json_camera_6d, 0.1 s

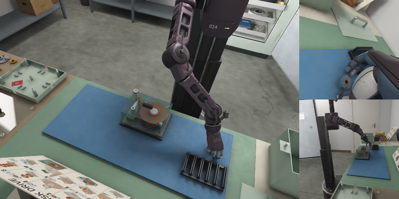R 282 228 851, -5 66 75, 24 73 -64, 39, tips 12 14 104, 20 65 105, 5 66 105, -8 34 55, -18 33 50. Base. Camera 799, 5 -67 -74
{"arm": {"position": [0.282, 0.228, 0.851], "rotation": [0.970, -0.147, 0.195, 0.239, 0.733, -0.637], "gripper": 0.039, "thumb": [0.012, 0.014, 0.104], "index": [0.020, 0.065, 0.105], "middle": [0.005, 0.066, 0.105], "ring": [-0.008, 0.034, 0.055], "little": [-0.018, 0.033, 0.050]}, "base": [0.000, 0.000, 0.000]}

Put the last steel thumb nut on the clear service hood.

{"arm": {"position": [0.281, 0.229, 0.853], "rotation": [0.970, -0.146, 0.196, 0.239, 0.732, -0.638], "gripper": 0.039, "thumb": [0.012, 0.014, 0.104], "index": [0.020, 0.065, 0.105], "middle": [0.006, 0.065, 0.105], "ring": [-0.008, 0.034, 0.055], "little": [-0.017, 0.033, 0.050]}, "base": [0.000, 0.000, 0.000]}
